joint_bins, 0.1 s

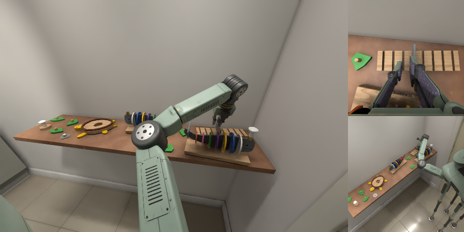R joints -54 104 69 89 100 99 -61, 829 120 102, 40 20 -90, 45 -89 0, 16. Torso joints 604. Base. Head 30 28. Camera 235 46 427, 77 45 -46, 50 -86 0

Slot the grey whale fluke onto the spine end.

131 128 129 128 128 128 126 34 128 128 128 128 128 128
